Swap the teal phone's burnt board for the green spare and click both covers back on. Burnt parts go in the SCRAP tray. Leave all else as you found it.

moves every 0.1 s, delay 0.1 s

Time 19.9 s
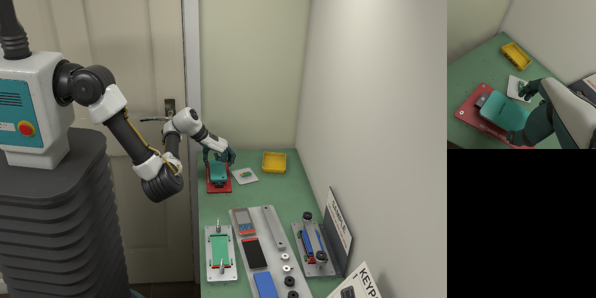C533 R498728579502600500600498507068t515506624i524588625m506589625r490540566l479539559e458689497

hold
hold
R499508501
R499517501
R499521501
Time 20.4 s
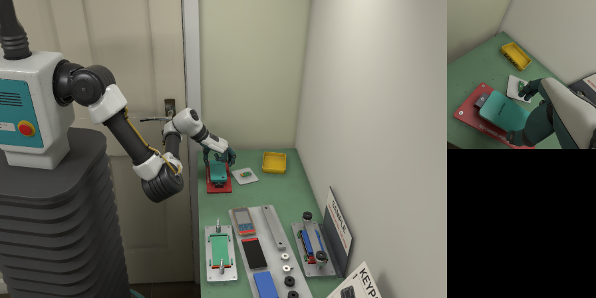C533 R498731579502600500600498507068t515506624i524588625m506589625r490540566l479539559e457690497

R499516501
R499508501
hold
hold
Rt500505500i500495500m500495500
hold
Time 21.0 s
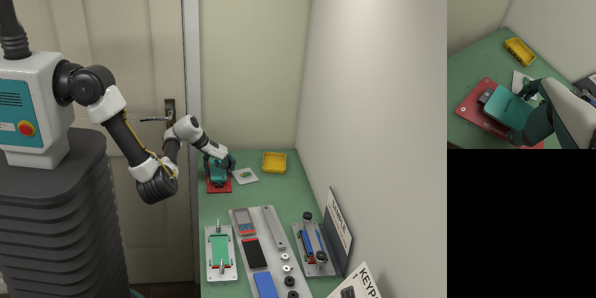C533 R498736579502600500600498507067t515506624i524588625m506589625r490540566l479539559e454691498

Rt500505500i500495500m500495500
Rt500505500i500495500m500495500
Rt500499500i500495500m500495500
Rt500499500i500499500m500495500
Rt500507500i500497500m500497500r500500499
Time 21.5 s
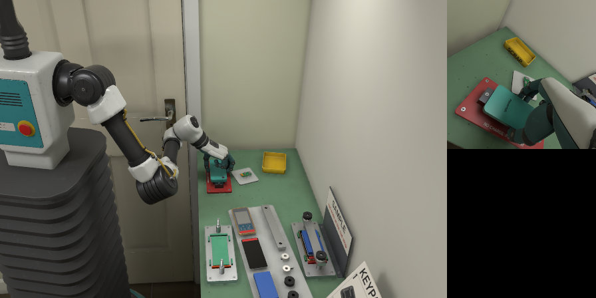C533 R498736579503600500600497507057t515509624i524582625m506582626r490540566l479539559e454691498

Rt501521498i499492499m500492498r500500497l500501498
Rt502533494i499485498m500487496l500500497
Rt502534493i498484498m500485496r500500497
Rt502535492i498482497m500483496r500500497l501500498
Rl501501498
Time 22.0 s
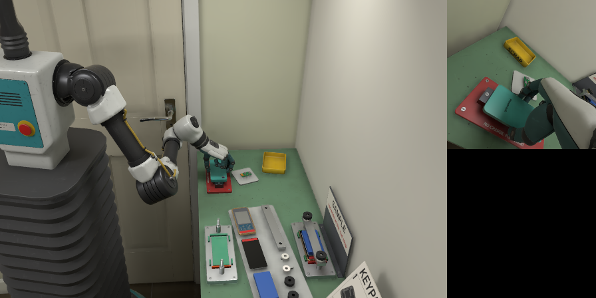C533 R498736579502600500600498507053t515512624i523581625m506581625r491540562l479539556e454691498

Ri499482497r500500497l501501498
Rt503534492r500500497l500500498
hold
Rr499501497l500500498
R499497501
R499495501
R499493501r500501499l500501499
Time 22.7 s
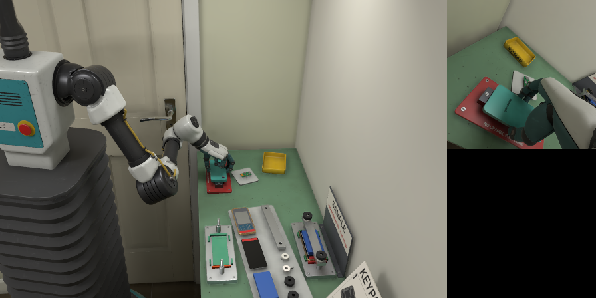C533 R498736579502600500600498507053t515512625i524581625m507581625r490541557l479540552e454691498

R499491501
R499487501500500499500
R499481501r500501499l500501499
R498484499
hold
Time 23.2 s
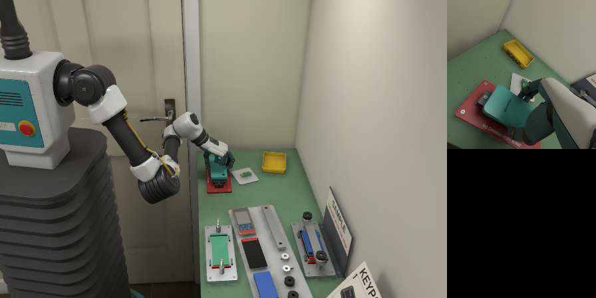C533 R498731579503600500600497507032t516526623i523572624m506573624r490542556l478541551e456690498

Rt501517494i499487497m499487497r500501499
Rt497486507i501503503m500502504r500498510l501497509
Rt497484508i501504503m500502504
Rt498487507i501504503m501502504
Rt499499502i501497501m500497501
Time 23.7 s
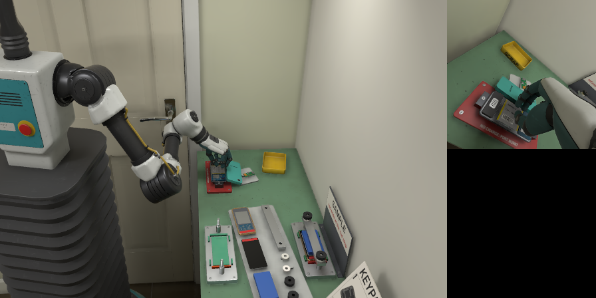C533 R498730579503600500600497507016t515534624i523565625m506565625r490540565l479538559e457690498

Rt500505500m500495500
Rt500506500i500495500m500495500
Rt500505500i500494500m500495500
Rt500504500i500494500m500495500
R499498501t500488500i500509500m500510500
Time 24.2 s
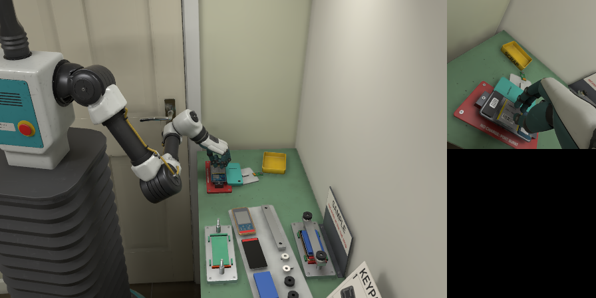C533 R498730579503600500600497507004t515539625i524558626m506557626r490540566l479539560e457690498

R499496501t500475500i500523500m500522500
Rt500467500i500530500m500525500
Rm500522500
R499498500i500511499
hold
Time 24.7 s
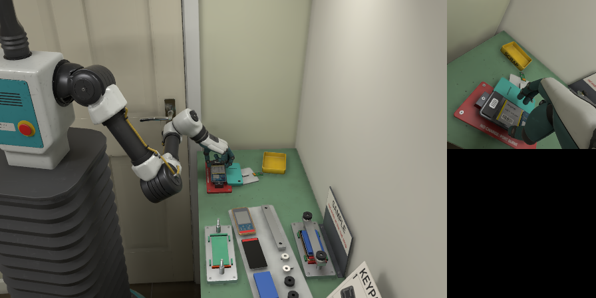C533 R498730579503600500600497507062t515508625i524586626m506584626r490540566l479539560e457689498

hold
hold
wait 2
R500500501
R500502501
hold
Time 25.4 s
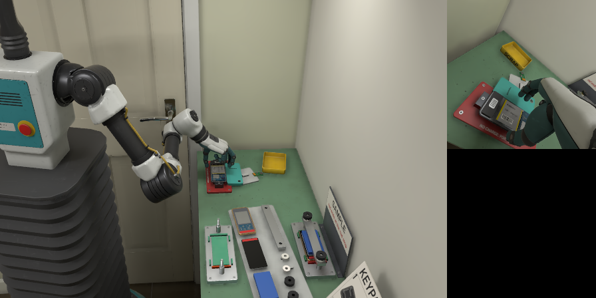C533 R498730579503600500600497507068t515505625i524588625m506588626r490540566l479539560e457689498

hold
R499499501
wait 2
B498498501
B493493503
B486486507
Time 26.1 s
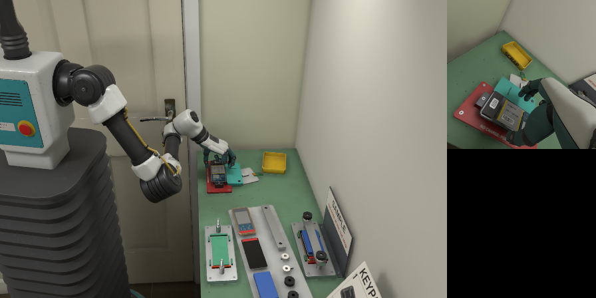C533 R499730579503600500600497507068t515505625i524588625m506588626r490540566l479539560e458690497

B479480510
B474476512
B473474512
B474475512
B479480510
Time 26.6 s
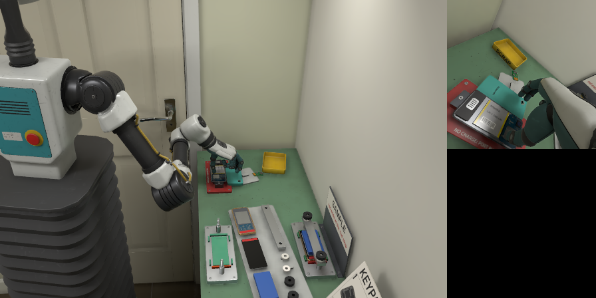C533 R507730569503600500599497511068t515505625i524588625m506588626r490540566l479539560e469689487

B486487507
B494494503
hold
hold
hold
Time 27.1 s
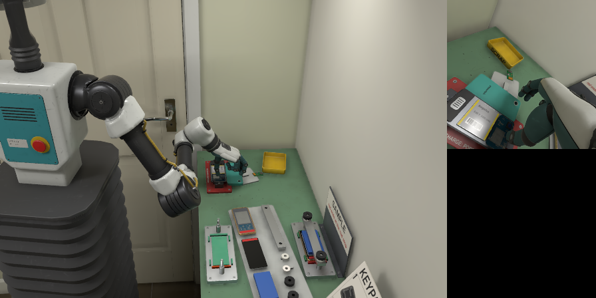C533 R508730568503600500599497512068t515505625i524588625m506588626r490540566l479539560e471690484

hold
hold
hold
hold
hold
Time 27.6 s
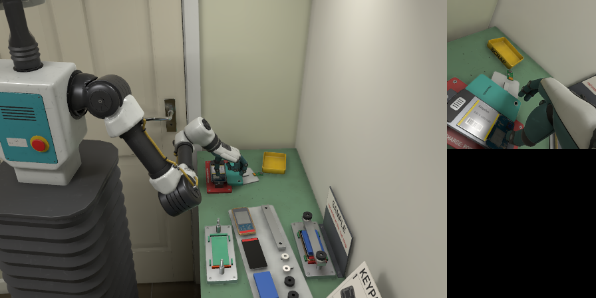C533 R509730567503600500599497512068t515505625i524588625m506588626r490540566l479539560e471689484

hold
hold
hold
Rt500499500i500502500
Rt500491500i499512498m500507499r500500504
Rt498477496i498527492m499521495r498507526l500500514
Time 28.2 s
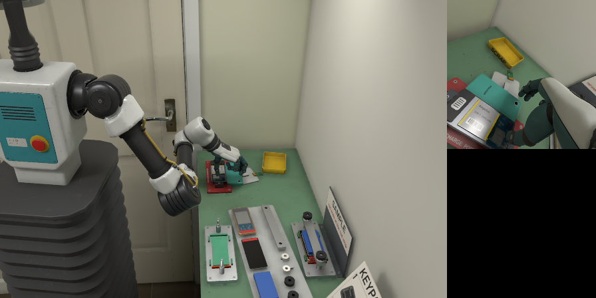C533 R508730567503600500599497512072t515503625i524591625m506589625r490540567l479539560e471690484

Rt499467488i497531487m498531489r495540547l497516538
Rt499469484i498527486m498530487r496581537l493557541
Rt499480486i499518488r499583512l489584511
Rt501491491m499513492l491568489
Rl498533482
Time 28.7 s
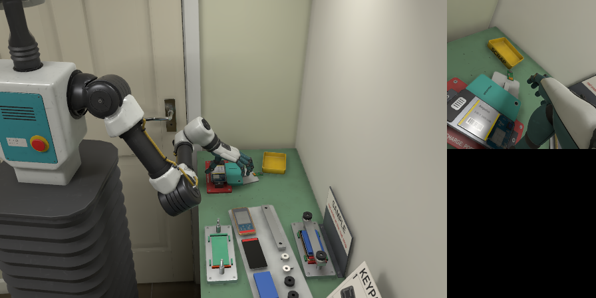C533 R508730567503600500599497512096t513465608i521629608m504626611r487625608l469615594e471690484

Rt502499498r501506496l501509490
R499499501500497500500t501502502i500499501m500499501r500498503l502501499
R500499503500490500500t500507505i499495503m500496502r500497503
R500499505500483500500t500503503i500499501m500499500
R501499506500479500500t500509505i500495503m500497501
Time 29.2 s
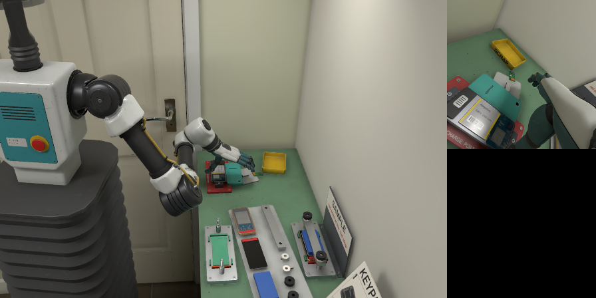C533 R509730568503600500597497523096t515468610i521627609m504627610r488627608l470622588e474687481

R500499506499479500500t500499500i500499502m500499502
R501499506499480500500t500503502i500498501m500499501
R500499507500480500500t500496499i500500501m500500502
R501499507500479501500t500504503i500497502m500499501
R500499507500479501500t500497499i500500501m500500501
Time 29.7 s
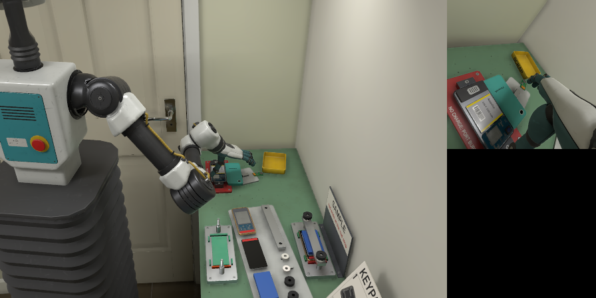C533 R509731571502600500584498554096t515470612i521625611m504626612r488627608l470621588e483678476

R501499507500480500500
R501500506500480500500
R501499506500480500500
R501499507500479501500
R501499507500480501500
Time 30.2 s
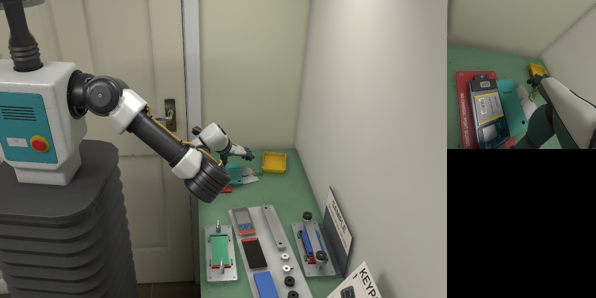C533 R510731574501600501561499579096t515468611i521625611m504626612r488627608l470621588e493666474

R501499507500480500500
R500499506500480500500
R500499507500479500500
R501500506499479500500
R501500507499479500500
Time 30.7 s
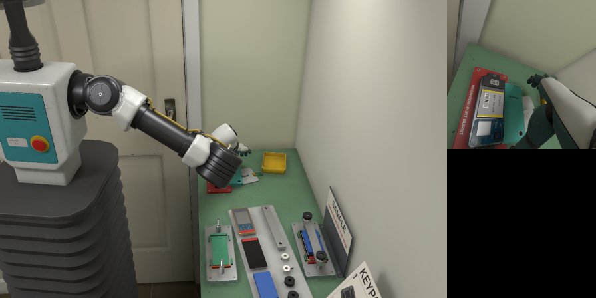C533 R511731576501600500531499595096t515468611i521625611m504626612r488627608l470621588e499657477

R501499507500480500500
R501499507500480501500
R501500506500480501500
R501504505500482500500
R500512504500487500500
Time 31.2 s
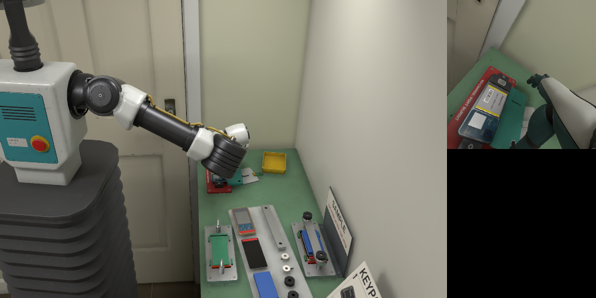C533 R512732579500600500499500600096t515468611i521625611m504626612r488627608l470621588e502654481

R499515502500492500500
R498511501
hold
hold
hold
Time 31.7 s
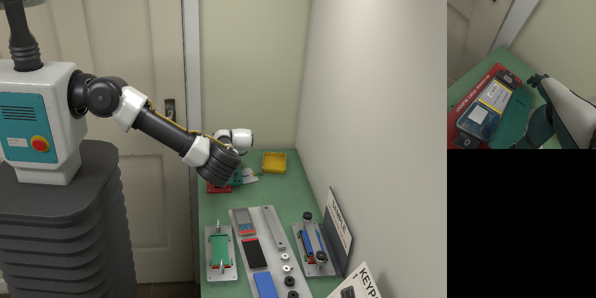C533 R512737580500600500492500600096t515468611i521625611m504626612r488627608l470621588e498661482

hold
R499505499
R499512498
R499515498
R500512499
R499506500499500499500
R499502500
